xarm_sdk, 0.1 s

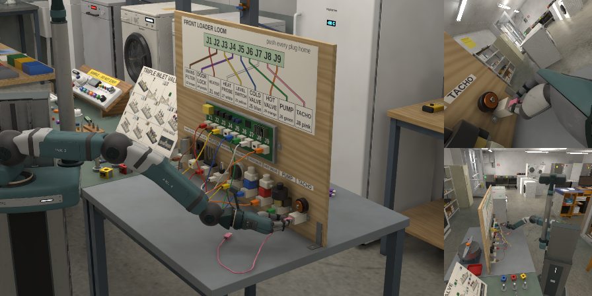R 271 838 80, -36 93 -12, 93 34 -12, 4, tips 13 33 124, 16 59 126, 6 45 63. Base. Camera 2137 320 995, -93 16 -33, 17 99 -1
arm.set_servo_cartesian([270.9, 838.4, 80.5, -135.7, -80.0, 66.3])
arm.set_gripper_position(36)
arm.move_thumb(12.8, 33.3, 123.8)
arm.move_index(15.8, 59.2, 126.2)
arm.move_middle(6.3, 45.4, 62.7)
base.move(0.0, 0.0, 0.0)

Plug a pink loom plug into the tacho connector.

arm.set_servo_cartesian([268.9, 839.0, 77.4, -136.0, -79.9, 66.9])
arm.set_gripper_position(0)
arm.move_thumb(15.8, 39.3, 121.8)
arm.move_index(16.8, 52.2, 123.2)
arm.move_middle(6.3, 44.4, 66.7)
